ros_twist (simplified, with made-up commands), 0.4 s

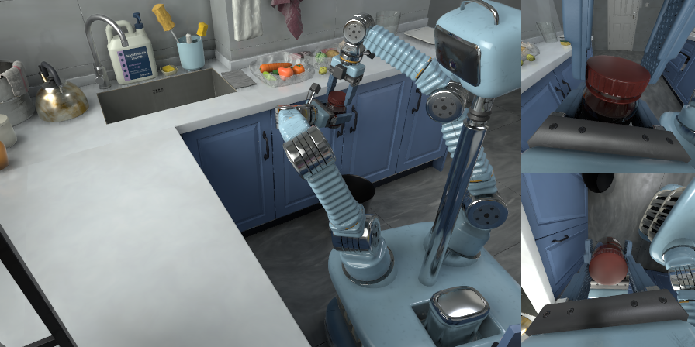R 419 124 136, 15 13 -98, -86 -48 -20, 63. L 435 110 73, 32 -92 -22, -94 -29 -18, 73. Camera -644 609 695, 79 -16 -60, -23 -97 -5

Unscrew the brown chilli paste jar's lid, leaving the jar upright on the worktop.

right_twist: {linear: {x: 0.000, y: -0.003, z: 0.005}, angular: {x: -0.28, y: -0.28, z: 1.88}}
right_gripper: {position: 0.053}
left_twist: {linear: {x: 0.000, y: 0.000, z: 0.000}, angular: {x: 0.00, y: 0.00, z: 0.00}}
left_gripper: {position: 0.064}
